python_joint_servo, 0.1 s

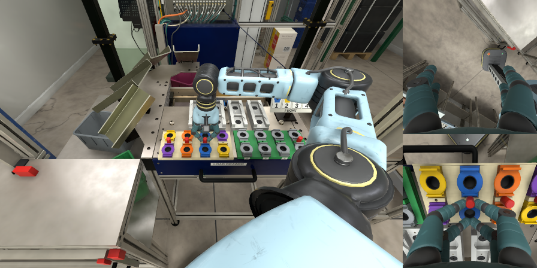R joints 78 80 -83 117 86 -87 -11, 406 -338 43, 0 0 -100, 67 75 0, 10, tips 19 -12 131, 19 14 131, -19 6 128, -19 -6 128. L joints 8 145 1 69 -39 115 -102, 328 464 448, 0 0 -100, 0 -100 0, 112, tips 19 66 131, 19 -66 131, -19 -66 131, -19 66 131. Torso joints 707. Base. Head -42 48. Camera 111 -53 505, 50 -45 -75, -67 -74 0
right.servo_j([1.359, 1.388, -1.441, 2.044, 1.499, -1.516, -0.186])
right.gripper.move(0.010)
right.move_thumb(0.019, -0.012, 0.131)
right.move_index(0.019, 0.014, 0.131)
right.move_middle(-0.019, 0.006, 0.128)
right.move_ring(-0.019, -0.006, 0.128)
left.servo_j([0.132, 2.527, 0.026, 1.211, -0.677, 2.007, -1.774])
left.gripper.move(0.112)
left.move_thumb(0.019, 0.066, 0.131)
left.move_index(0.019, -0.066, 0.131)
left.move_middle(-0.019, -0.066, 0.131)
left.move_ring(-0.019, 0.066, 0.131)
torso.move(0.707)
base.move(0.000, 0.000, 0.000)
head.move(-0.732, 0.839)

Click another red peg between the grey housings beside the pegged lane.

right.servo_j([1.380, 1.389, -1.421, 2.049, 1.521, -1.551, -0.184])
right.gripper.move(0.000)
right.move_thumb(0.019, -0.005, 0.128)
right.move_index(0.019, 0.002, 0.126)
right.move_middle(-0.019, 0.001, 0.126)
right.move_ring(-0.019, -0.001, 0.126)
head.move(-0.730, 0.838)
